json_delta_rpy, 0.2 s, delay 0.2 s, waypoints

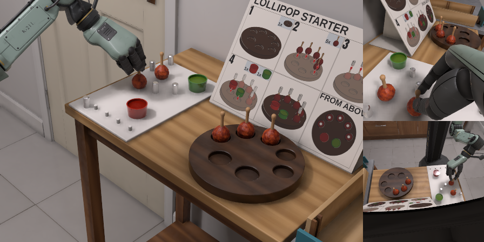R 575 -309 920, 45 -15 -88, -31 -95 0, 2, tips 19 39 149, 22 69 151, 8 52 89, -13 48 80. Camera -548 -942 1602, 76 34 -56, 42 -91 2

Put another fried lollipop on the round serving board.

{"arm": {"position": {"x": 6.0, "y": -1.6, "z": -5.7}, "rotation": {"roll": 0.1, "pitch": 0.3, "yaw": -0.5}, "grip": 0.00, "thumb": {"thumb_x": 0.0, "thumb_y": 6.5, "thumb_z": 0.0}, "index": {"index_x": 0.5, "index_y": -7.9, "index_z": -0.7}, "middle": {"middle_x": 0.1, "middle_y": 0.0, "middle_z": -1.1}, "ring": {"ring_x": 0.0, "ring_y": 0.2, "ring_z": -1.5}}}
